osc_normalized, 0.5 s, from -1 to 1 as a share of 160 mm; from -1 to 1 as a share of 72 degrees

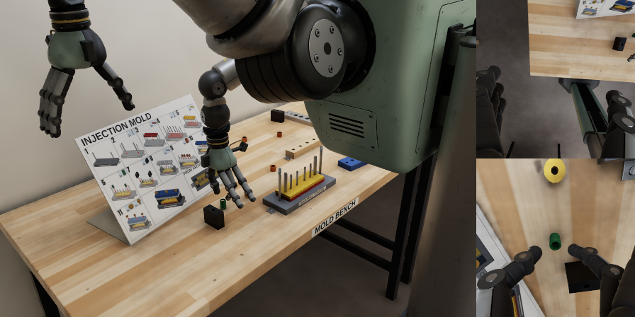R 516 -8 54, -4 0 -100, -100 4 4, 32, tips 0 -27 145, 23 101 131, 0 23 146, -23 101 130. L 439 350 413, 0 0 -100, 0 -100 0, 126, tips 0 76 145, 23 -74 147, 0 -74 147, -23 -74 147. Base. Camera -246 626 655, 66 -60 -45, -69 -72 -4

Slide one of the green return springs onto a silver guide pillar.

[-0.007, 0.010, -0.112, 0.003, 0.012, -0.012, 0.50, 0.000, 0.000, 0.000, 0.000, 0.000, 0.000, 0.000, 0.000, 0.000, 0.000, 0.000, 0.000, 0.000, 0.000, 0.000, 0.000, 0.000, 0.000, -1.00, 0.000, 0.000, 0.000, 0.000, 0.000, 0.000, 0.000, 0.000, 0.000, 0.000, 0.000, 0.000, 0.000, 0.000, 0.000]
